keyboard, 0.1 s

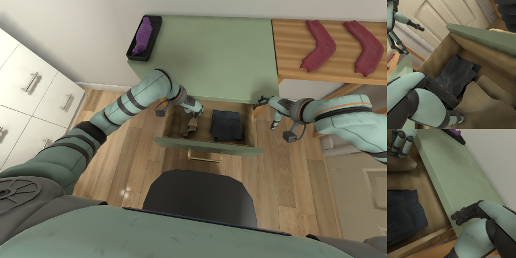R 234 418 194, 0 100 0, -36 0 93, 81, tips 13 -10 104, 18 88 105, 3 88 105. L -15 484 230, 0 100 0, -99 0 13, 1, tips 11 -31 105, 17 -44 106, 3 -44 106. Base. Camera 1202, -4 94 33, 100 4 0

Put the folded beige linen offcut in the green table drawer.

L> d4 f5 s1 x1
